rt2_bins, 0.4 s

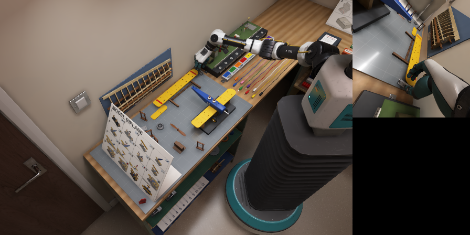R 463 -567 921, 8 -11 -99, 79 61 0, 21, tips 15 29 124, 24 64 125, 6 65 125, -10 40 66, -21 39 60. Base. Camera 583 605 2071, 3 -57 -82, -100 0 -4

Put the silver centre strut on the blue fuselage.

0 128 128 113 128 128 125 199 128 128 128 128 128 128 128 128 128 128 128 128 128 128 128 128 128 128
